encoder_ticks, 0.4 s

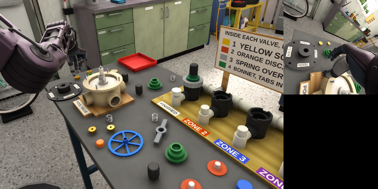R joints 16 46 -42 117 36 -59 14, 413 -120 121, 0 0 -100, 80 60 0, 40, tips 13 9 105, 20 61 105, 5 61 105, -9 34 56, -18 33 50. Torso joints 821. Base. Camera -16 -810 471, 65 54 -53, 62 -78 -5
2233,2568,1568,3385,2460,1381,2203,40,13,9,105,20,61,105,5,61,105,-9,34,56,-18,33,50,821,0,0,2048

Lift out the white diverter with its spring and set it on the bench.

2272,2717,1618,3342,2690,1454,2067,28,13,18,104,20,58,105,5,59,105,-9,34,56,-17,33,50,821,0,0,2048
